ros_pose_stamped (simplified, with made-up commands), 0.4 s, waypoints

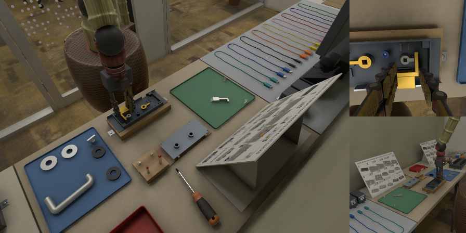R 351 -216 885, -2 -7 -100, -21 -98 7, 38. Base. Camera 826 -517 1479, -39 50 -77, 80 60 -1
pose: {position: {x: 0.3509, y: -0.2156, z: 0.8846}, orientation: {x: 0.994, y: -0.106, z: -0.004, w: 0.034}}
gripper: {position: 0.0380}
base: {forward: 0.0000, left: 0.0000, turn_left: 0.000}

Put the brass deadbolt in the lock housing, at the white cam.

pose: {position: {x: 0.3535, y: -0.2156, z: 0.8845}, orientation: {x: 0.994, y: -0.107, z: -0.004, w: 0.034}}
gripper: {position: 0.0275}
base: {forward: -0.0001, left: 0.0000, turn_left: 0.000}
